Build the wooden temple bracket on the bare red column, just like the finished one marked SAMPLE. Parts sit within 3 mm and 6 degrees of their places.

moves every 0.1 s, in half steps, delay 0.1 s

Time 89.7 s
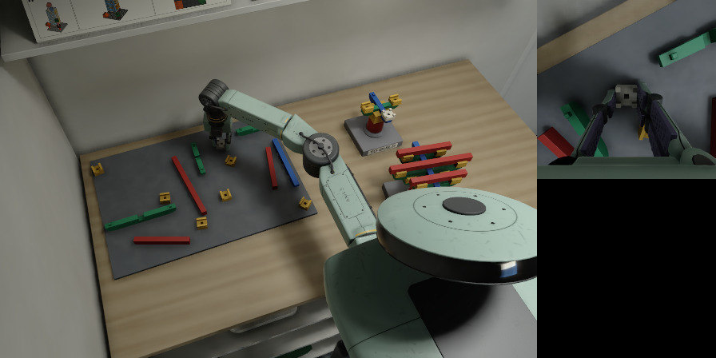C555 R461808502500599512600500493031e534750441

R551460510500496500500
R573458517500494500500
R587456518498492500500
R599456521498490500500
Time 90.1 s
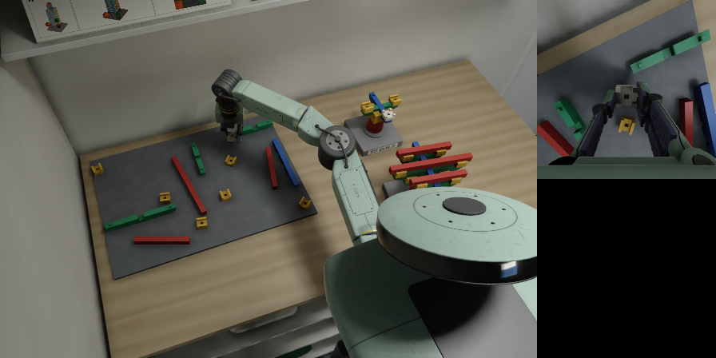C555 R473800505500599513600500496031e544745444

R601460521498490500500
R605460523500490500500
R605462521500490500500
R607464522498490498500
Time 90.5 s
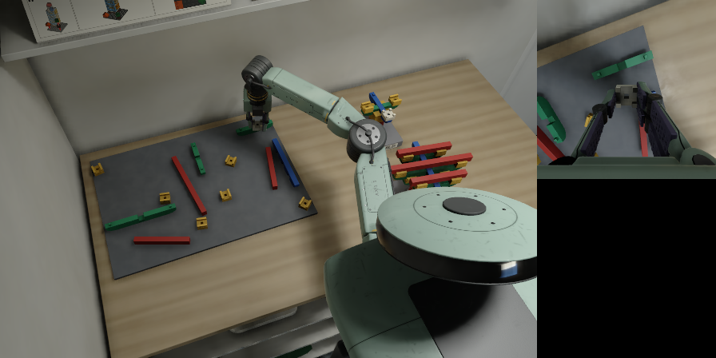C555 R494792509499599513600501504031e562740445

R607466522498490498500
R607468524498490500500
R605466523500488500500
R607468524500488500500
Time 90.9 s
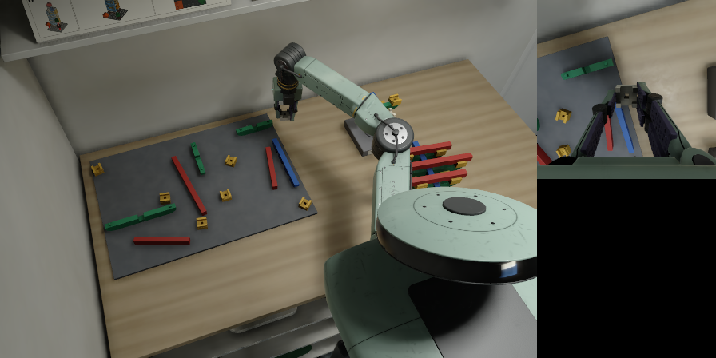C555 R515784514498599512599501511031e578736443

R609470522500490500500
R609470522500490500500
R609470524500488498500
R607472524500488498500
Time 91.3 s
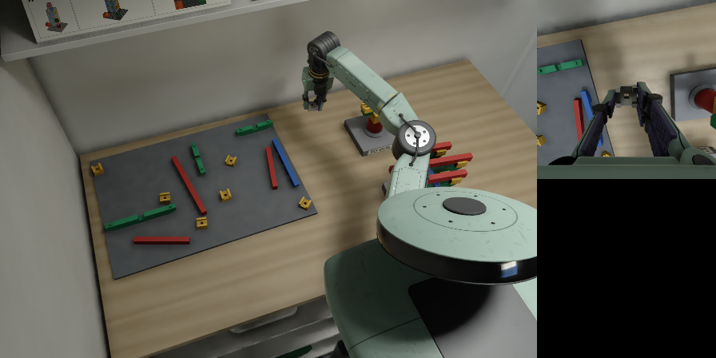C555 R538778519497599512598501519031e590734439

R605474521500490500500
R607474522500492500500
R611474524500492500500
R603478521500492498500
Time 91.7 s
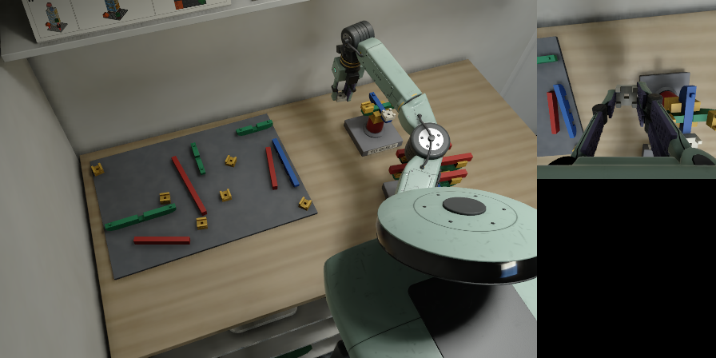C555 R560772524496599512597501526031e598733436

R599482521500492498500
R585488518500492498500
R573492515
R555500512500496500500
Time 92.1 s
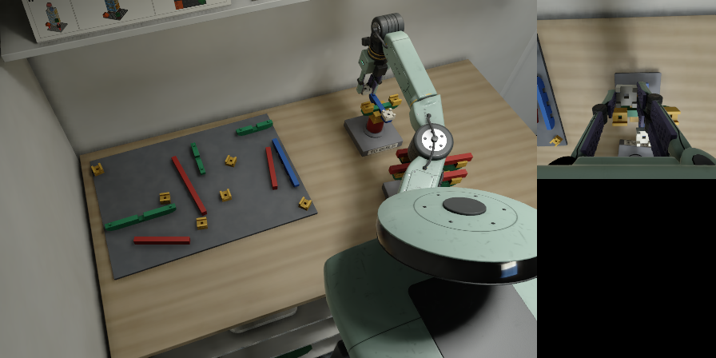C555 R579769528496599511595501532031e599732435

R537508509
R520512505
R506512502
R500508500
